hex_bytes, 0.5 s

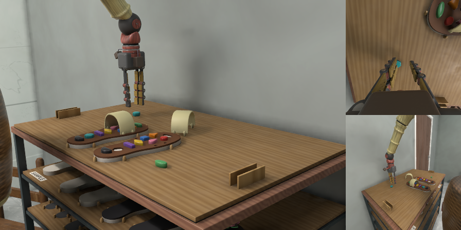R -154 292 1452, 0 100 -1, -69 -1 -72, 40. Base. Camera 369, -1 24 97, 100 3 0

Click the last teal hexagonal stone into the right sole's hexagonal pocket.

7557268597FD8017EAB2E800800800
